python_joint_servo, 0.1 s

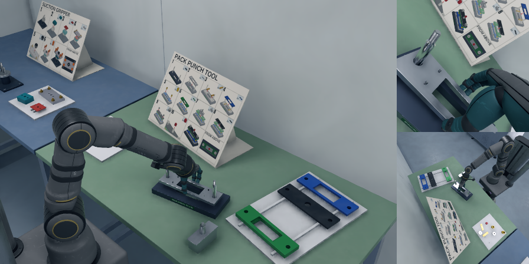R joints 31 7 11 123 45 25 -70, 462 -72 47, -2 0 -100, 97 23 -2, 52, tips 14 8 104, 20 73 105, 6 72 105. Torso joints 496. Base. Camera -328 -859 1013, 60 57 -56, 69 -73 -1
arm.servo_j([0.533, 0.124, 0.195, 2.155, 0.784, 0.443, -1.225])
arm.gripper.move(0.052)
arm.move_thumb(0.014, 0.008, 0.104)
arm.move_index(0.020, 0.073, 0.105)
arm.move_middle(0.006, 0.072, 0.105)
torso.move(0.496)
base.move(0.000, 0.000, 0.000)

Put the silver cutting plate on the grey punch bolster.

arm.servo_j([0.542, 0.150, 0.207, 2.168, 0.836, 0.411, -1.287])
arm.gripper.move(0.038)
arm.move_thumb(0.015, 0.035, 0.099)
arm.move_index(0.019, 0.058, 0.105)
arm.move_middle(0.005, 0.057, 0.102)
